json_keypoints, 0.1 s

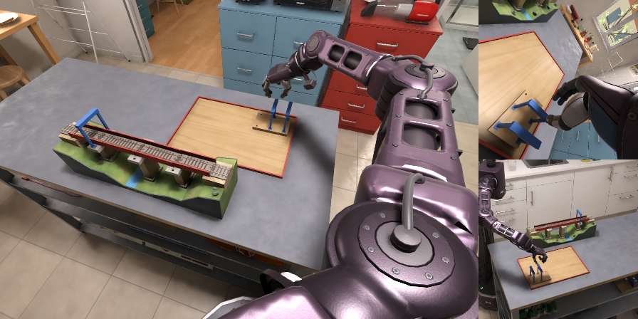R 523 -504 143, 12 -18 -98, 81 58 0, 27, tips 12 20 104, 20 59 105, 5 59 105, -8 33 55, -18 33 50. Base. Head -37 53. Camera 110 -49 598, 48 -36 -80, -60 -80 0
{"arm": {"points": [508.5, -482.6, 260.5, 504.3, -517.3, 143.3, 542.4, -490.0, 143.2], "thumb": [12.4, 19.9, 104.0], "index": [20.2, 59.3, 105.2], "middle": [5.1, 59.3, 105.5], "ring": [-8.2, 33.3, 55.3], "little": [-18.1, 33.1, 50.1]}, "base": [0.0, 0.0, 0.000], "head": [-0.645, 0.919]}

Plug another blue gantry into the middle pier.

{"arm": {"points": [508.5, -484.0, 252.5, 504.3, -519.0, 135.4, 542.5, -491.7, 135.3], "thumb": [12.4, 20.0, 104.0], "middle": [5.0, 60.2, 105.5], "ring": [-8.3, 33.6, 54.9], "little": [-17.9, 33.1, 50.3]}, "base": [0.2, 0.1, 0.000]}
